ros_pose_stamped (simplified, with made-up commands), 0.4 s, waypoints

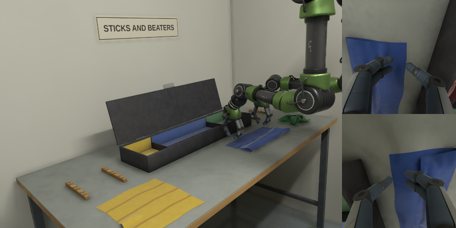R 465 -149 849, 0 0 -100, -100 1 0, 26, tips 0 -22 146, 12 21 147, -12 21 146. L 467 136 849, 0 0 -100, 100 0 0, 27, tips 0 23 145, 12 -21 146, -12 -21 146. Base. Camera -282 1231 1295, 72 -66 -24, -69 -72 -8
right_pose: {position: {x: 0.4653, y: -0.1486, z: 0.8486}, orientation: {x: -0.704, y: 0.710, z: 0.000, w: 0.000}}
right_gripper: {position: 0.0258}
right_thumb: {thumb_x: 0.0000, thumb_y: -0.0221, thumb_z: 0.1457}
right_index: {index_x: 0.0115, index_y: 0.0209, index_z: 0.1467}
right_middle: {middle_x: -0.0115, middle_y: 0.0206, middle_z: 0.1462}
left_pose: {position: {x: 0.4668, y: 0.1362, z: 0.8486}, orientation: {x: -0.708, y: -0.706, z: -0.001, w: 0.001}}
left_gripper: {position: 0.0266}
left_thumb: {thumb_x: 0.0000, thumb_y: 0.0227, thumb_z: 0.1452}
left_index: {index_x: 0.0115, index_y: -0.0209, index_z: 0.1465}
left_middle: {middle_x: -0.0115, middle_y: -0.0210, middle_z: 0.1463}
base: {forward: 0.0000, left: 0.0000, turn_left: 0.000}

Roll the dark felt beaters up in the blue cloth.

right_pose: {position: {x: 0.4669, y: -0.1486, z: 0.8362}, orientation: {x: -0.703, y: 0.711, z: -0.001, w: 0.000}}
right_gripper: {position: 0.0302}
right_thumb: {thumb_x: 0.0000, thumb_y: -0.0241, thumb_z: 0.1457}
right_index: {index_x: 0.0115, index_y: 0.0229, index_z: 0.1467}
right_middle: {middle_x: -0.0115, middle_y: 0.0236, middle_z: 0.1472}
left_pose: {position: {x: 0.4685, y: 0.1362, z: 0.8377}, orientation: {x: -0.708, y: -0.706, z: -0.001, w: 0.001}}
left_gripper: {position: 0.0305}
left_thumb: {thumb_x: 0.0000, thumb_y: 0.0247, thumb_z: 0.1452}
left_index: {index_x: 0.0115, index_y: -0.0229, index_z: 0.1464}
left_middle: {middle_x: -0.0115, middle_y: -0.0230, middle_z: 0.1463}
